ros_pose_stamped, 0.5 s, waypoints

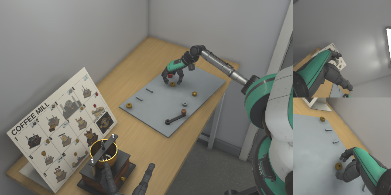R 330 -708 39, 0 0 -100, 98 -17 0, 43, tips 15 18 124, 23 76 125, 6 75 125, -10 40 66, -22 40 59. L 499 56 396, -4 -98 17, -99 6 12, 96, tips 15 12 123, 21 -106 124, 4 -106 125, -13 -107 122, -28 -104 102. Base. Camera 448 534 1096, 1 -73 -69, -100 -1 0
right_pose: {position: {x: 0.3301, y: -0.7081, z: 0.0393}, orientation: {x: 0.766, y: 0.642, z: 0.002, w: 0.000}}
right_gripper: {position: 0.0428}
right_thumb: {thumb_x: 0.0150, thumb_y: 0.0178, thumb_z: 0.1243}
right_index: {index_x: 0.0234, index_y: 0.0757, index_z: 0.1253}
right_middle: {middle_x: 0.0061, middle_y: 0.0754, middle_z: 0.1251}
right_ring: {ring_x: -0.0098, ring_y: 0.0404, ring_z: 0.0661}
right_little: {little_x: -0.0217, little_y: 0.0395, little_z: 0.0592}
left_pose: {position: {x: 0.4986, y: 0.0563, z: 0.3959}, orientation: {x: 0.471, y: -0.437, z: 0.496, w: 0.584}}
left_gripper: {position: 0.0960}
left_thumb: {thumb_x: 0.0151, thumb_y: 0.0120, thumb_z: 0.1231}
left_index: {index_x: 0.0211, index_y: -0.1056, index_z: 0.1242}
left_middle: {middle_x: 0.0040, middle_y: -0.1062, middle_z: 0.1253}
left_ring: {ring_x: -0.0126, ring_y: -0.1069, ring_z: 0.1215}
left_little: {little_x: -0.0281, little_y: -0.1044, little_z: 0.1022}
base: {forward: 0.0000, left: 0.0000, turn_left: 0.000}

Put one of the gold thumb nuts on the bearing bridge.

right_pose: {position: {x: 0.3307, y: -0.7075, z: 0.0259}, orientation: {x: 0.767, y: 0.642, z: 0.003, w: 0.002}}
right_gripper: {position: 0.0395}
right_thumb: {thumb_x: 0.0149, thumb_y: 0.0208, thumb_z: 0.1243}
right_index: {index_x: 0.0234, index_y: 0.0727, index_z: 0.1253}
right_middle: {middle_x: 0.0061, middle_y: 0.0734, middle_z: 0.1250}
right_little: {little_x: -0.0215, little_y: 0.0395, little_z: 0.0593}
left_pose: {position: {x: 0.4984, y: 0.0564, z: 0.3961}, orientation: {x: 0.471, y: -0.438, z: 0.496, w: 0.584}}
base: {forward: -0.0001, left: 0.0000, turn_left: 0.000}
